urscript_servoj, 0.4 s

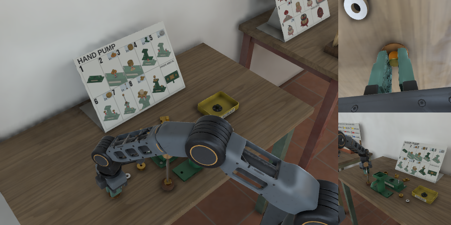R joints -6 59 66 0 54 117, 639 63 25, 0 0 -100, -93 36 0, 13. Torso joints 484. Camera 161 577 1009, 34 -64 -69, -88 -47 0
servoj([-0.1088, 1.0298, 1.1594, -0.0017, 0.9495, 2.0485])
rq_move(219)
set_torso([0.484])

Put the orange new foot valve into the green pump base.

servoj([-0.0587, 0.9484, 1.2353, -0.0009, 0.9548, 1.9979])
rq_move(255)
